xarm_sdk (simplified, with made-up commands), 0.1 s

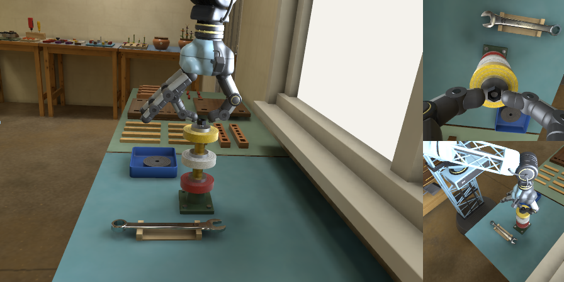R 701 -1 214, -1 0 -100, -100 -9 1, 21, tips 0 -23 158, 30 124 157, 0 21 160, -30 125 157. Camera 617 -749 441, 14 93 -34, 99 -12 8
arm.set_servo_cartesian([700.8, -1.3, 214.3, 179.7, 0.1, -84.6])
arm.set_gripper_position(118)
arm.move_thumb(0.0, -23.4, 158.2)
arm.move_index(30.3, 124.4, 156.7)
arm.move_middle(0.0, 21.0, 160.2)
arm.move_ring(-30.3, 124.6, 157.0)

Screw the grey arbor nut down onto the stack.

arm.set_servo_cartesian([700.8, -1.3, 214.3, 179.7, 0.1, -85.8])
arm.set_gripper_position(89)
arm.move_thumb(0.0, -19.9, 158.2)
arm.move_middle(0.0, 17.0, 160.2)
arm.move_ring(-30.3, 124.8, 156.8)
